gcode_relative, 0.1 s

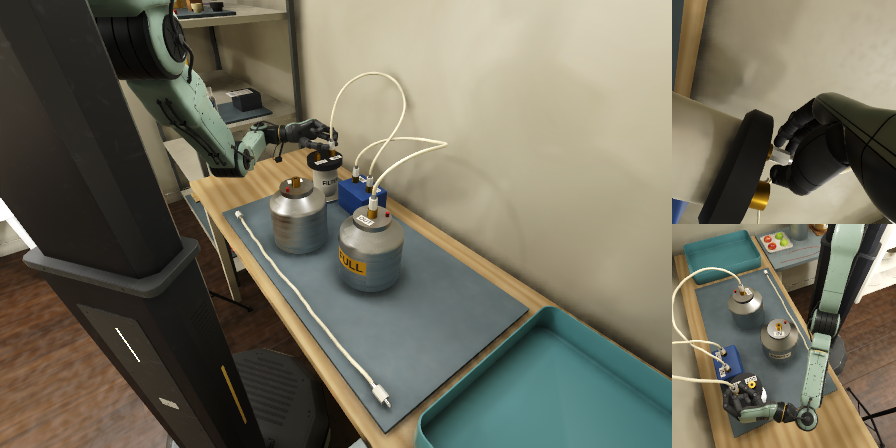R 672 -120 216, -37 -92 -10, 91 -38 19, 26, tips 18 35 148, 32 80 150, 8 80 150, -13 51 69. Base. Camera -400 -474 712, 76 24 -61, 29 -96 -2

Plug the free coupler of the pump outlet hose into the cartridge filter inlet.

G91 G1 X0.0 Y0.0 Z0.0 A0.0 B0.0 C0.0 S39.0
M100 (index) -0.4 -1.3 0.1
M100 (middle) -0.4 -1.1 0.1
M100 (ring) 0.0 -0.5 1.5
